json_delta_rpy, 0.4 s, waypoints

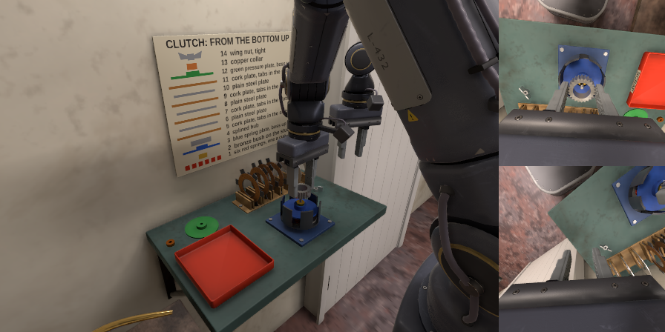R 450 -32 132, 0 0 -100, 36 93 0, 35. L 423 146 100, 0 0 -100, -16 99 0, 44. Base. Camera 19 495 408, 79 -43 -43, -49 -87 -4

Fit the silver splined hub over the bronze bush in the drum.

{"right": {"position": {"x": -0.2, "y": 0.4, "z": 0.3}, "rotation": {"roll": -0.1, "pitch": 0.0, "yaw": 0.0}}, "left": {"position": {"x": -0.8, "y": -0.7, "z": -20.3}, "rotation": {"roll": -0.1, "pitch": -0.1, "yaw": 0.0}, "grip": 0.31}, "base": {"forward": -0.2, "left": -0.1, "turn_left": 0.0}}
